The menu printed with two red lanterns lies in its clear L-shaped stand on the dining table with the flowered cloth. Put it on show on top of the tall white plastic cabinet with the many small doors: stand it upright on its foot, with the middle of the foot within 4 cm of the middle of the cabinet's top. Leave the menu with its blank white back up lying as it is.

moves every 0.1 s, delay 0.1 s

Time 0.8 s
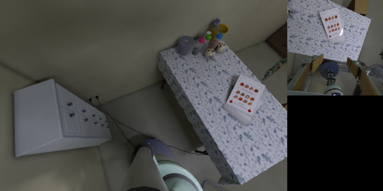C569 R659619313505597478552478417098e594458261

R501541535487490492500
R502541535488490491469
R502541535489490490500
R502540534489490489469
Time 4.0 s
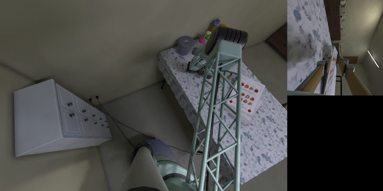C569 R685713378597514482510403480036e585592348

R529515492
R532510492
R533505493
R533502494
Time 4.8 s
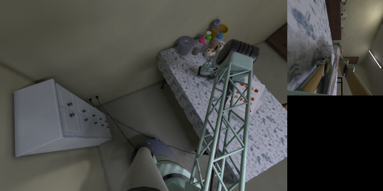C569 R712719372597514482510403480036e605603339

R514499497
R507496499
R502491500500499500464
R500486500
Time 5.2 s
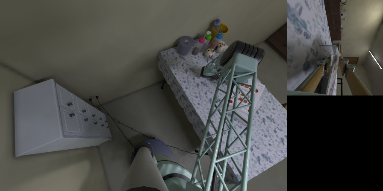C569 R715718371598514483510403480036e607602338

R500484500
R501483500
R500483500
R499491500
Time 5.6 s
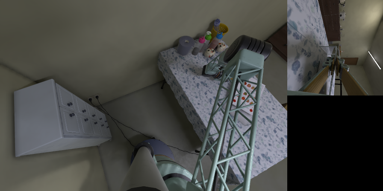C569 R716711371598513484509403480004e608596338

hold
hold
hold
R495490496499502501500
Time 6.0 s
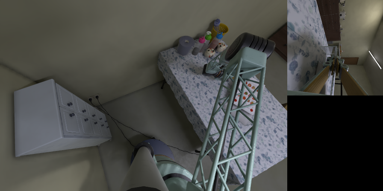C569 R715710371598514483510403479004e608593338

R489481492499504502500
R481472489499506503500
R476468487499509504500
R469464486498511504500
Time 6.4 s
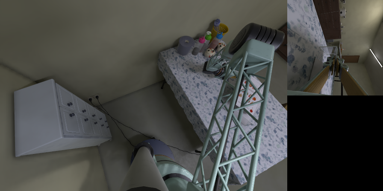C569 R710702368596517479513403478004e605583339

R464463486498512505500
R459464487499512505500
R456466488499512506500
R454468490499512506500
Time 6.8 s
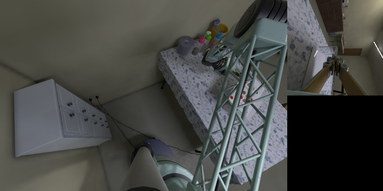C569 R694687362590525465517405475004e597563340

R453471491499512506500
R451473493500511506500
R450475494500510507500
R449476494500510507500
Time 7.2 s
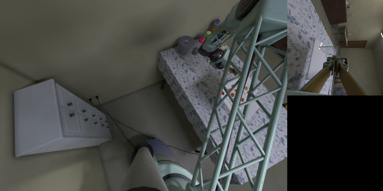C569 R673675358582534454522407471004e585546340

R448478495500510508500
R447480496500510508500
R447481497501510509500
R447482497501510509500
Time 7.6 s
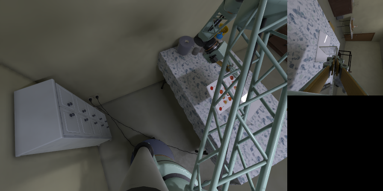C569 R651666356571544445528411465004e574532339

R446482497501509510500
R446483498501509510500
R445484498501509510500
R445486499501509511500
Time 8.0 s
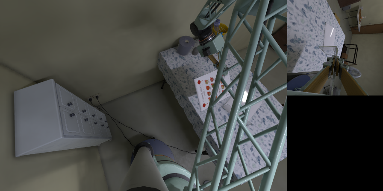C569 R629659355558554440535416458004e565520336

R445486499501508511500
R445487499501508511500
R445488500501508512500
R444489501501508513500
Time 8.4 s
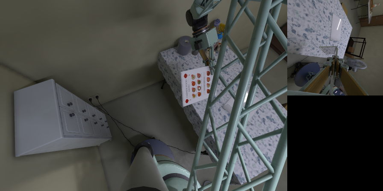C569 R605653354544564436541423451004e556511333

R444489501502508513500
R444489500502508513500
R444489500501508513500
R444490501500508514500
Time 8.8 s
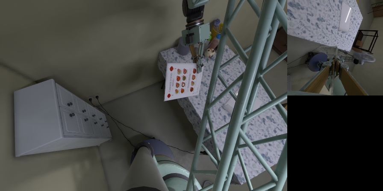C569 R581649354526572436547432444004e550503329

R444491501500507514500
R444491501501507514500
R443492501501507514500
R443492501500507514500
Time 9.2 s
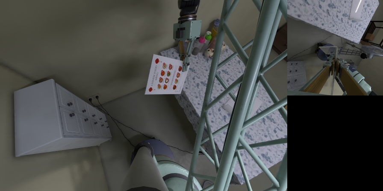C569 R558645355508576436553442438004e544498326

R443492501499507515500
R444493501499507515500
R444493502500507515500
R443494501499507515500
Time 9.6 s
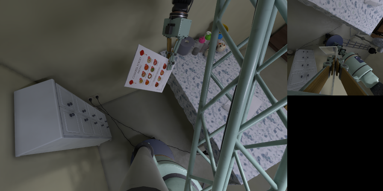C569 R534642355489576436557452433004e539495325

R443494501499507515500
R444495501499507515500
R444494501498507514500
R444494501498508514500
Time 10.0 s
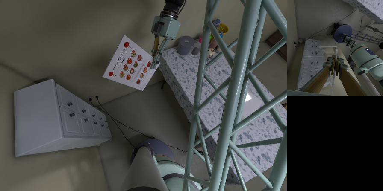C569 R510640355470572438558462428004e534495325

R443495502498507515500
R443495501498507515500
R443496501498507514500
R444496501498508514500
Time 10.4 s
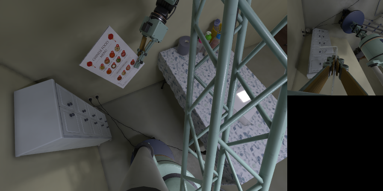C569 R485638356453564439558470424004e529497326

R444496501497508514500
R444497500497508513500
R444498500497507513500
R444497500497507513500
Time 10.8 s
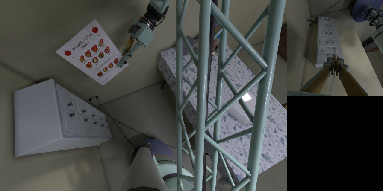C569 R461637356437552442554477419004e522501328

R445497500497508513500
R447498499497508512500
R452499498497507510500
R461499499498506508500
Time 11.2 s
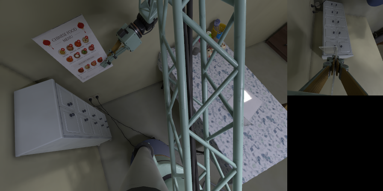C569 R438636355425539447550481415004e513507331

R470499499498505507500
R484499499499504505500
R495499500
hold
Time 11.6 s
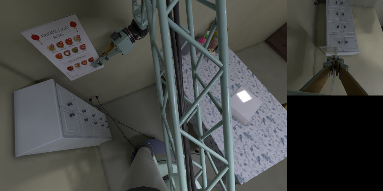C569 R428636355419533451546482413004e507510332

hold
B500500501
B500500508
B500500522
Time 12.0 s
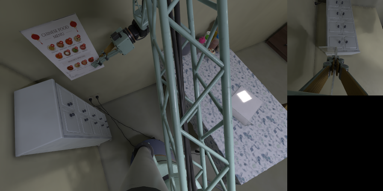C569 R428636355419533451546483413004e507510332

B500500539
R498500499500499501500 B500500553
B500500563
B500500569
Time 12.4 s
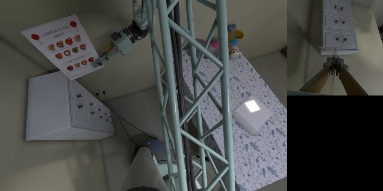C569 R428636355420532450547483413004e507510332

R501499500 B500500571
B500500569
B500500563
B500500553
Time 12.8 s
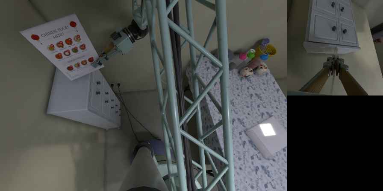C569 R428636355420533450547483413004e507510332

B500500540
B500500524
hold
hold
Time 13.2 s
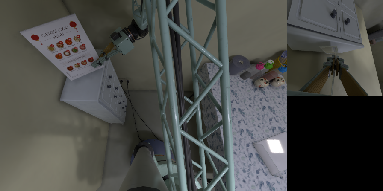C569 R428636355420533450547483413004e508510332

R500499500500500501500 B500500500
R498501500
R496502500
R496503500
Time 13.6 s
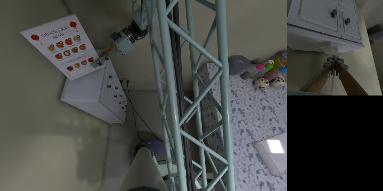C569 R427636355420533450547483413004e507510332

R496503500
R496504500
R496503500
R495503500
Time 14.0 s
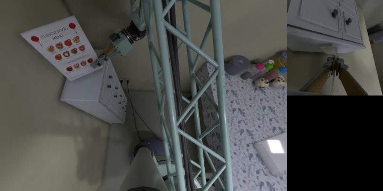C569 R425638355420533450547483413004e505512333

R495503500
R496504500
R498504500
R499504500
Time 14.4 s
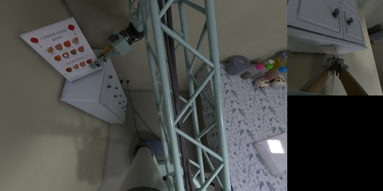C569 R424640355420533450547483413004e504514334

R500505500
R500506500
R501506500
R500499500
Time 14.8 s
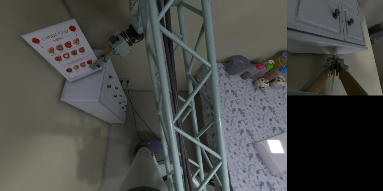C569 R423641355419531450547483413004e504515335

hold
hold
hold
hold
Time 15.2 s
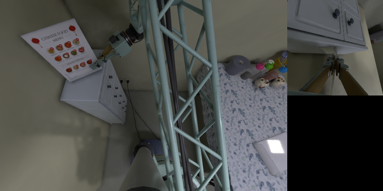C569 R423641355419532450547483413004e504515334

hold
R500500500500500499532
hold
hold
hold
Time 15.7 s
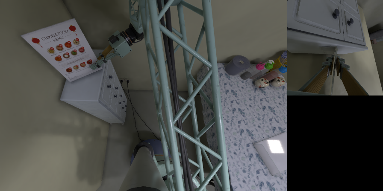C569 R423641355419532450547482413016e504515334

hold
hold
R502500501
R507498504
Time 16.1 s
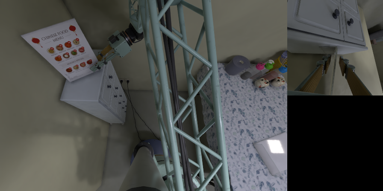C569 R423641355420532450547483413038e504515334

R514495509
R521491513
R528488517
R534486520
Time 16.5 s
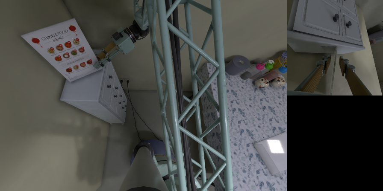C569 R430638359420533450547483413038e508514335

R536485520
R536486516
R532487509
R527490502
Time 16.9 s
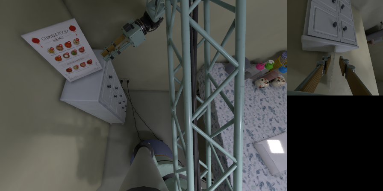C569 R446632367420533451546483413038e519512335

R520492498
R513495497500499500500
R507497498
hold
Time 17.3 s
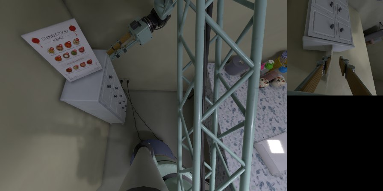C569 R454629367419533451546483413038e525510334

hold
hold
hold
hold
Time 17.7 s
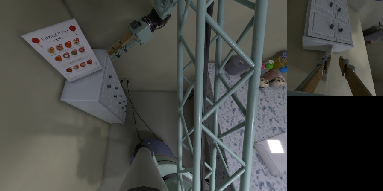C569 R454629367420533450547483413038e525510334

hold
hold
hold
hold
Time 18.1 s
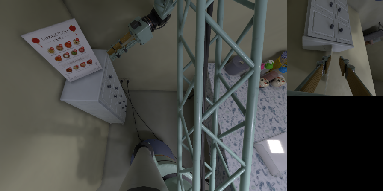C569 R454629367420533450547483413038e525510334

hold
hold
hold
hold
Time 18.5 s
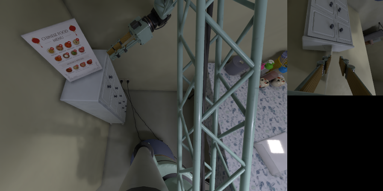C569 R454629367420533450547483413038e525510334

done
